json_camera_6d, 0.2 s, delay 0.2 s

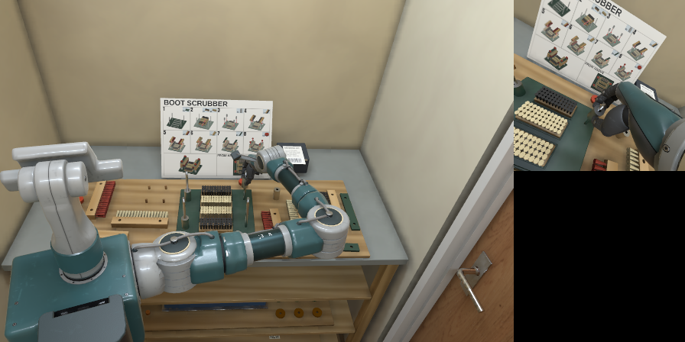R -36 30 1324, -29 71 64, -7 -68 73, 14, tips 15 34 123, 25 64 126, 5 62 125, -10 43 56, -22 41 51. Base. Camera 996, 7 -76 -64
{"arm": {"position": [-0.036, 0.030, 1.324], "rotation": [-0.954, -0.167, -0.249, -0.071, -0.683, 0.727], "gripper": 0.014, "thumb": [0.015, 0.034, 0.123], "index": [0.025, 0.064, 0.126], "middle": [0.005, 0.062, 0.125], "ring": [-0.010, 0.043, 0.056], "little": [-0.022, 0.041, 0.051]}, "base": [0.000, 0.000, 0.000]}

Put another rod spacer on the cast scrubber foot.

{"arm": {"position": [-0.037, 0.071, 1.360], "rotation": [-0.850, -0.342, -0.401, -0.067, -0.685, 0.725], "gripper": 0.000, "thumb": [0.017, 0.053, 0.116], "index": [0.022, 0.049, 0.120], "middle": [0.006, 0.052, 0.121], "ring": [-0.010, 0.043, 0.056], "little": [-0.021, 0.041, 0.051]}, "base": [0.000, 0.000, 0.000]}
